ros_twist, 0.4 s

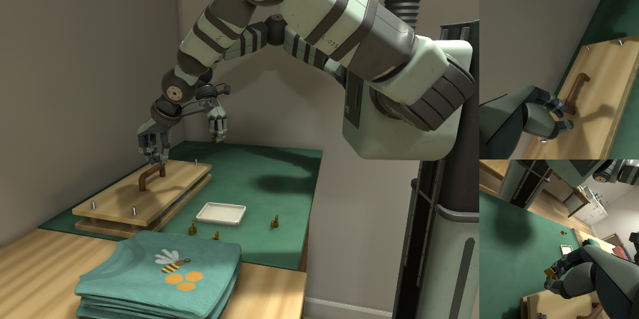R 455 -188 130, 1 -1 -100, -50 87 -1, 8, tips 13 26 105, 21 45 106, 5 48 105, -8 37 46. L 562 30 132, 1 0 -100, -84 54 0, 13, tips 13 -27 105, 20 -52 105, 5 -52 105, -8 -34 55. Base. Camera 308 769 378, 8 -95 -31, -100 -9 -1

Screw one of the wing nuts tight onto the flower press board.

right_twist: {linear: {x: 0.002, y: -0.004, z: -0.001}, angular: {x: 0.00, y: 0.00, z: 0.00}}
right_gripper: {position: 0.000}
right_thumb: {thumb_x: 0.000, thumb_y: 0.000, thumb_z: 0.000}
right_index: {index_x: 0.000, index_y: 0.000, index_z: 0.000}
right_middle: {middle_x: 0.000, middle_y: 0.000, middle_z: 0.000}
right_ring: {ring_x: 0.000, ring_y: 0.000, ring_z: 0.000}
left_twist: {linear: {x: 0.002, y: -0.004, z: -0.001}, angular: {x: 0.00, y: 0.00, z: 0.00}}
left_gripper: {position: 0.013}
left_thumb: {thumb_x: 0.000, thumb_y: 0.000, thumb_z: 0.000}
left_index: {index_x: 0.000, index_y: 0.000, index_z: 0.000}
left_middle: {middle_x: 0.000, middle_y: 0.000, middle_z: 0.000}
left_ring: {ring_x: 0.000, ring_y: 0.000, ring_z: 0.000}
cmd_vel: {linear: {x: 0.073, y: -0.201}, angular: {z: 0.456}}
